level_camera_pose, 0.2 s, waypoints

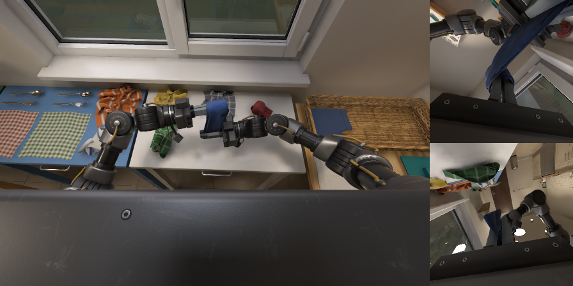R -45 583 319, -99 5 -10, 10 0 -99, 4. L -5 459 348, 98 -3 18, -16 42 89, 4. Base. Head 0 64. Camera 1538, 0 90 44, 100 0 0
R489646330401505490510500401004 L499615337598497518484542589004 B500500500 E500500

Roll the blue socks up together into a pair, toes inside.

R489646330401505490510500401005 L498615337598498518486555582005
